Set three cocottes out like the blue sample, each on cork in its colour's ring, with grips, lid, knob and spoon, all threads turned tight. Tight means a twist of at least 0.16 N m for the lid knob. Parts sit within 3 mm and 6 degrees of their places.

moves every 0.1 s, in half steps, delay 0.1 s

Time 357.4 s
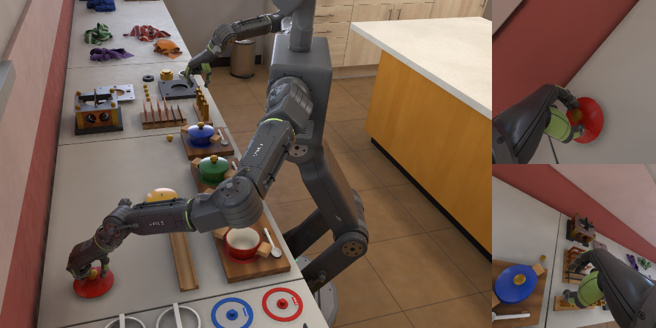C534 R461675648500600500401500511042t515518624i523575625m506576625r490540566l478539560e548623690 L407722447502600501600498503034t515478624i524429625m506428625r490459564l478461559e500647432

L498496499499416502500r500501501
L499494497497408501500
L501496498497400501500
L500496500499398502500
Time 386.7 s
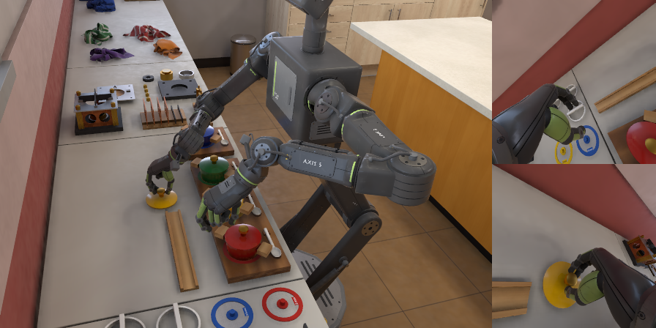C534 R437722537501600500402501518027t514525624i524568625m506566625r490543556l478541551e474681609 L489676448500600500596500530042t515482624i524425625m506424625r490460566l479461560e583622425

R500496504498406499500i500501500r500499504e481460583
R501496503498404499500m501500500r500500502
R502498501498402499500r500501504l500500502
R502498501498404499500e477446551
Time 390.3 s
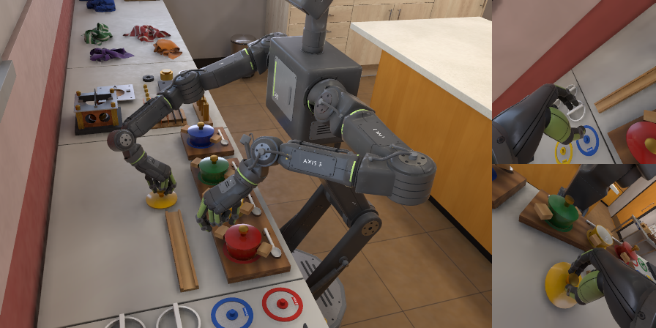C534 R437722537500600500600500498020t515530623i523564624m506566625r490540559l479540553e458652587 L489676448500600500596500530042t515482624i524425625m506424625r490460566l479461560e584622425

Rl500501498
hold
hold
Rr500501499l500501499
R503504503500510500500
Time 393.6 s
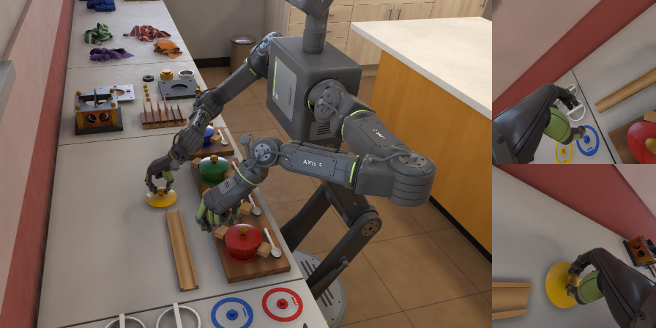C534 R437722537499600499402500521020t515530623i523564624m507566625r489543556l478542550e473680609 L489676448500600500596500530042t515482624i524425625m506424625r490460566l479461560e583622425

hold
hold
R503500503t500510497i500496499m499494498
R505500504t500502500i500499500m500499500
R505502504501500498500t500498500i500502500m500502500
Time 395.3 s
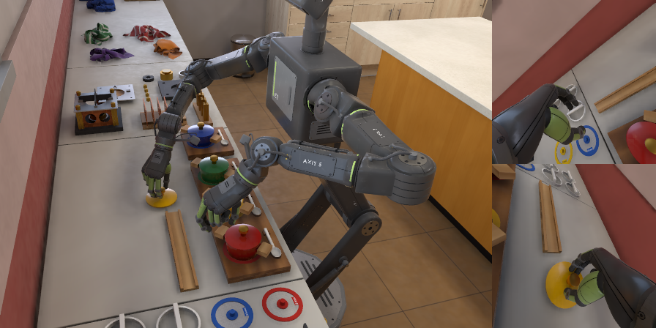C534 R438722538500600502470502405034t515522625i524571625m506572625r490541565l478539559e463658632 L489676448500600500596500530042t515482624i524425625m506424625r490460566l479461560e584622425

R500496500498424499500
R502496501498420499500
R502496501498416499500
R502496501497410501500
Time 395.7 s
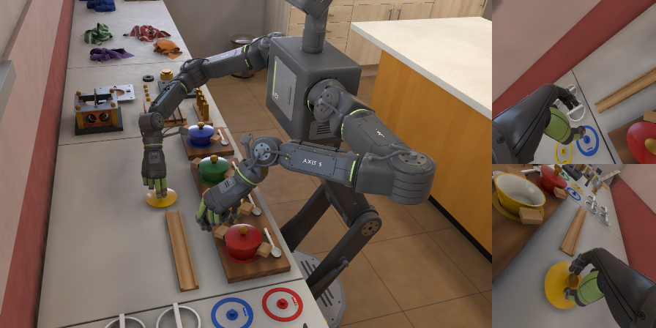C534 R437722538500600501532501405034t515523625i524571625m506572625r490540566l478539559e459657623 L489676448500600500596500530042t515482624i524425625m506424625r490460566l479461560e584622425

R502496501497404501500
R502496501498404499500e485486399
R502496501500404500500
R499496502500404500500
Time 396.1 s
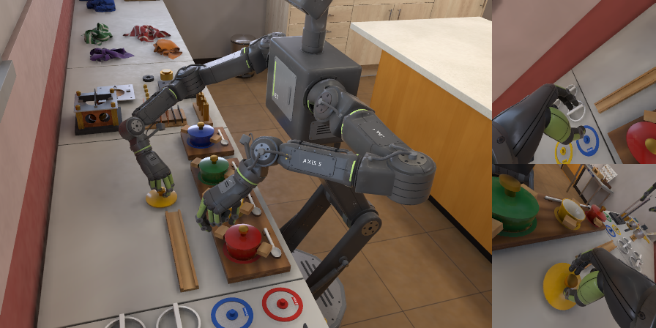C534 R438721538500600500581500442034t515523625i524571625m506572625r490540566l478539559e457656608 L489676448500600500596500530042t515482624i524425625m506424625r490460566l479461560e584622425

R500498504500420500500e503478405
R500498504501450503500
R500498504501476503500
R503498503500490500500
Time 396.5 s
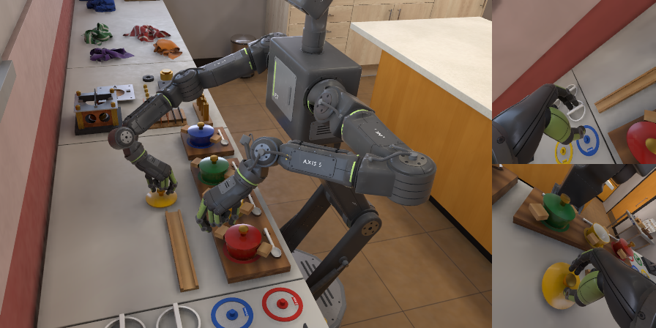C534 R437721537499600499600500494034t515523625i524571625m506572625r490540566l478539559e457652590 L489676448500600500596500530042t515482624i524425625m506424625r490460566l479461560e584622425

R501498503
hold
hold
R501498503t500511500i500489500m500488500
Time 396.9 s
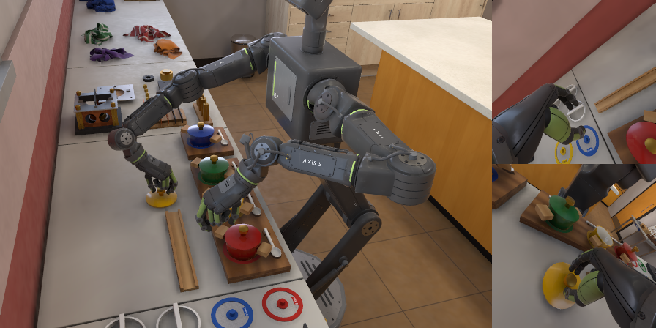C534 R437721538500600499600500499034t515523625i524571625m506572625r490540566l478539559e457652589 L489676448500600500596500529042t515482624i524425625m506424625r490460566l479461560e584622425

R499496506t500505499i500498500m500498500
R499496508t500504500i500497500m500497500
Rt500503499i500498499m500498499
R501500503t501510498i499493499m500493499r500500499l501500499
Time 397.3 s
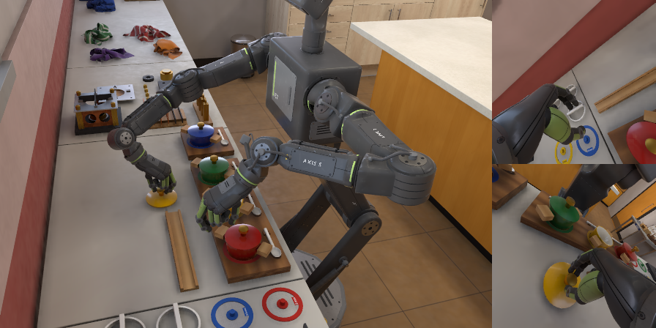C534 R437721538500600499600500499024t515528624i524566625m507567625r490540566l478539559e457652589 L489676448500600500596500530042t515482624i524425625m506424625r490460566l479461560e584622425

R501504503t501515496i499491498m499491497r500500497l501500497
R501504503500508500500
R501506503500524500500t502516495r500500497l501500497
R501506503500546500500t502517495i498492498m500491497r500500497
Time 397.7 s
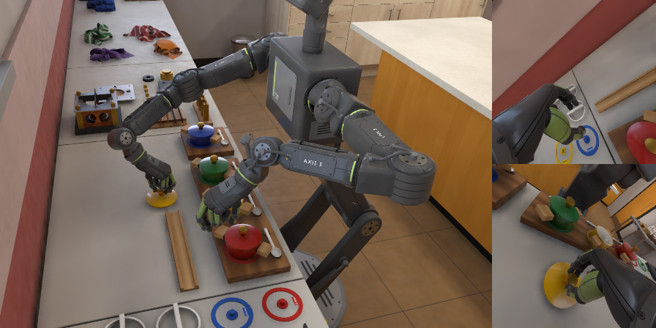C534 R437721538500600499600500496020t515529624i524564625m506565625r490540563l479539557e457652589 L489676448500600500596500530042t515482624i524425625m506424625r490460566l479461560e584622425

R501506503501572503500t502519494i498491497l500500498
R503506503501588503500i498490497r500500497l500500498
R503504503500594500500l500500498
R502504501500594500500r500501497l500501498
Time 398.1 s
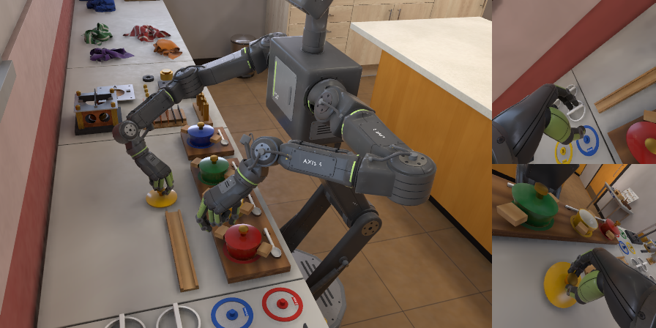C534 R437721538498600501587502451019t514530624i524564625m506565625r490540560l479539554e456655605 L489676448500600500596500530042t515482624i524425625m506424625r490460566l479461560e583622425

R502506501500594500500
R502506501499594502500
R501506503499594502500r500501499l500501499
R501506503500594500500
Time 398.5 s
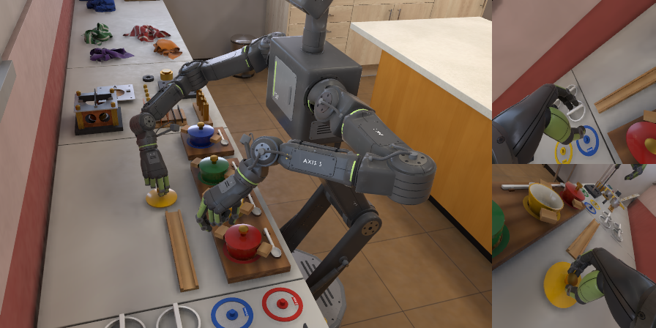C534 R437721538499600502535502406019t515530624i524564625m506564625r490541558l479540552e459657624 L489676448500600500596500530042t515482624i524425625m506424625r490460566l479461560e584622425

R503506503500592500500
R504506502500592500500r499501499l500501499
R504506502500594500500
R504504502499594502500
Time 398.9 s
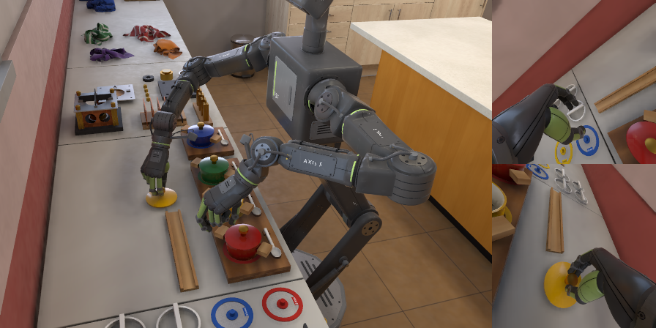C534 R437721538500600502467502405019t514529624i524563625m506564625r490542557l478542551e462657632 L489676448500600500596500530042t515482624i524425625m506424625r490460566l479461560e583622425

R502506501501594503500
R502506501502594501500
R502504501500594500500
R502504501500594500500
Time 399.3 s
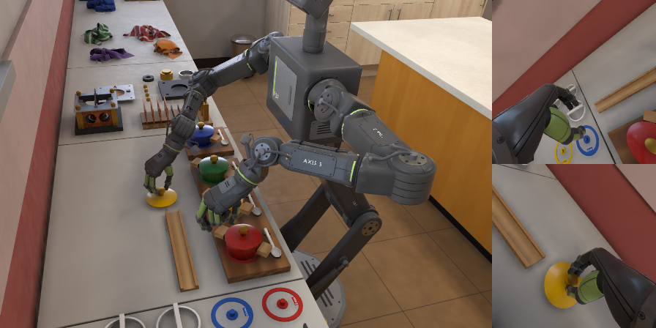C534 R437721538501600501414501449019t514529624i524563625m506564625r490542556l478542551e467669627 L489676448500600500596500530042t515482624i524425625m506424625r490460566l479461560e583622425

R502504501502594501500t505520494i499492498
R504504502502584501500
R504504502502550501500
R504506502502518501500
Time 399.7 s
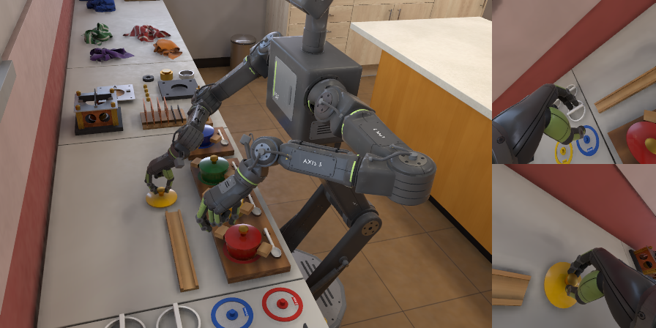C534 R437721538501600500402501518019t514530624i524563625m506565625r490542556l478542551e472679609 L489676448500600500596500530042t515482624i524425625m506424625r490460566l479461560e583622425

hold
hold
R501500503500500500500t503514496i498494498m500493498
Rt500504499i499498499m500498499
